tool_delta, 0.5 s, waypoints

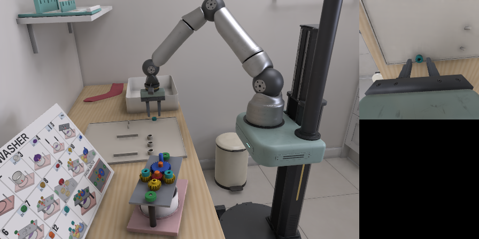R -137 530 1208, 0 100 0, -99 0 -12, 38. Base. Camera 1372, -1 42 91, 100 3 0

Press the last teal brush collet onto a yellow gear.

R499500518 B500500500
